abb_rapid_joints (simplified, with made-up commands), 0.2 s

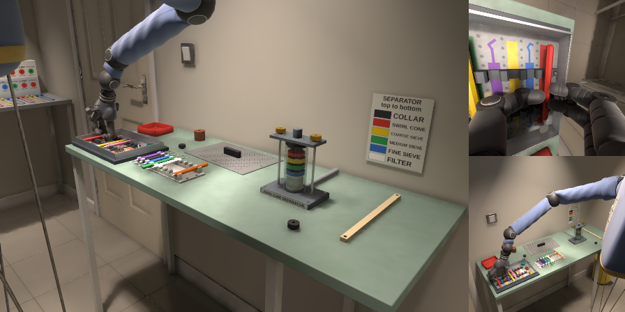R joints 72 21 -103 80 -42 -15 89, 864 70 873, 26 34 -90, 54 72 43, 5, tips 0 -14 158, 15 13 160, -15 13 160. Torso joints 932. Base. Camera -481 -652 1267, 94 12 -32, 13 -99 0
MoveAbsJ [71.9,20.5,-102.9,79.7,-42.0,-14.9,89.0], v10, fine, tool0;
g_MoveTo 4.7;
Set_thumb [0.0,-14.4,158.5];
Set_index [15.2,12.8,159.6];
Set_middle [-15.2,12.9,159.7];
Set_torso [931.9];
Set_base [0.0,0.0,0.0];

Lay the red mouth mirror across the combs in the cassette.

MoveAbsJ [71.6,20.5,-102.9,79.4,-41.6,-14.9,88.7], v30, fine, tool0;
g_MoveTo 0.0;
Set_thumb [0.0,-12.3,158.2];
Set_index [15.2,10.0,157.8];
Set_middle [-15.2,10.0,157.9];
Set_base [0.0,-0.1,0.0];
